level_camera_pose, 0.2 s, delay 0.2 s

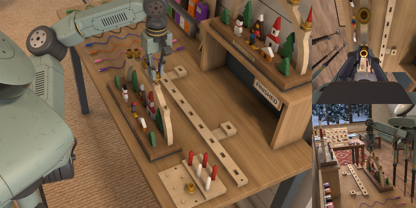R 5 726 919, 0 100 0, 90 0 43, 18. Base. Camera 1004, 0 69 72, 100 -1 0
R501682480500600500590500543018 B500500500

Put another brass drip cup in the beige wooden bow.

R501684480500600500590500543000
